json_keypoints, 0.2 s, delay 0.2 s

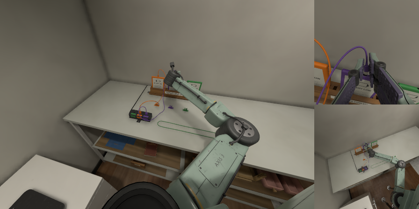R 875 -406 200, 77 -54 -34, -47 -84 27, 10. Base. Head -20 41. Camera 235 -29 543, 71 -26 -66, -34 -94 0
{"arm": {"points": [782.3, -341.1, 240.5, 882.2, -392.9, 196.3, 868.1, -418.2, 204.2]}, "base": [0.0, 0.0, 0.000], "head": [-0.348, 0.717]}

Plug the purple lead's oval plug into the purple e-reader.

{"arm": {"points": [781.6, -341.4, 234.8, 879.2, -397.5, 192.0, 869.8, -414.3, 197.3]}, "head": [-0.346, 0.717]}
